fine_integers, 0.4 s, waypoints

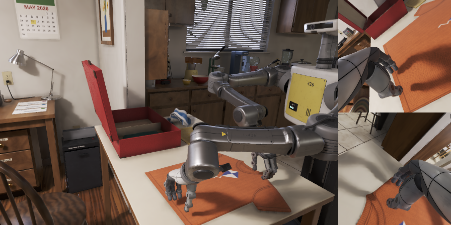R 424 222 42, 0 0 -100, -34 94 0, 46, tips 14 20 134, 25 82 135, 6 82 135, -11 83 131. L 772 359 39, 0 0 -100, -34 94 0, 45, tips 14 -20 134, 25 -81 135, 6 -82 135, -11 -82 131. Base. Camera 908 941 522, -14 -94 -30, -99 14 3
42394,22249,4235,5488,-30906,60,4560,1351,1981,13418,2475,8171,13522,637,8151,13526,-1119,8251,13139,77209,35854,3850,5463,-30924,23,4501,1363,-2029,13377,2468,-8126,13550,629,-8175,13532,-1111,-8231,13134,0,0,0

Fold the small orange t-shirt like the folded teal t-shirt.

42361,22520,1838,5474,-30946,4,4566,1337,1953,13420,2469,8122,13588,636,8149,13574,-1122,8234,13136,77251,35754,1921,5466,-30946,2,4470,1348,-2045,13384,2466,-8145,13552,630,-8168,13536,-1114,-8213,13131,1,-5,-1
